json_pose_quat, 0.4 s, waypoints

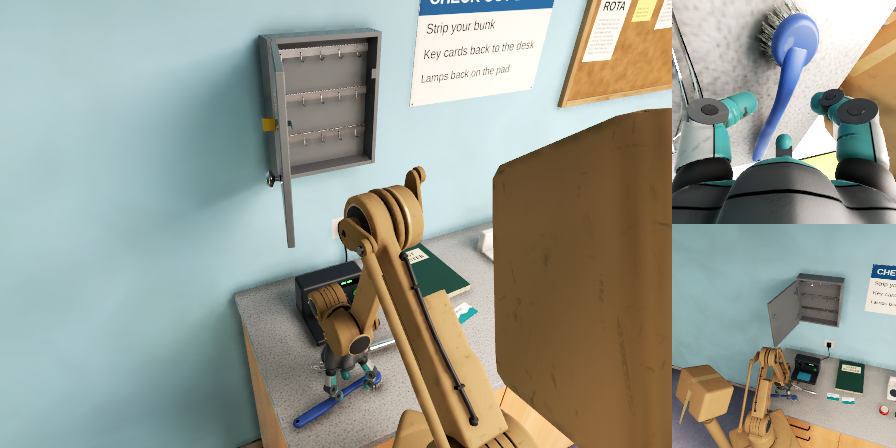R 308 -264 53, -34 20 -92, -55 75 36, 63, tips 0 -42 120, 36 21 119, -36 21 119. Camera 112 347 919, 30 -79 -54, -93 -36 0
{"arm": {"position": [0.308, -0.264, 0.053], "rotation": [0.129, 0.318, -0.927, -0.151], "gripper": 0.063, "thumb": [0.000, -0.042, 0.120], "index": [0.036, 0.021, 0.119], "middle": [-0.036, 0.021, 0.119]}}

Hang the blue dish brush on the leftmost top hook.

{"arm": {"position": [0.303, -0.263, 0.038], "rotation": [0.123, 0.319, -0.928, -0.147], "index": [0.037, 0.021, 0.120], "middle": [-0.037, 0.021, 0.120]}}
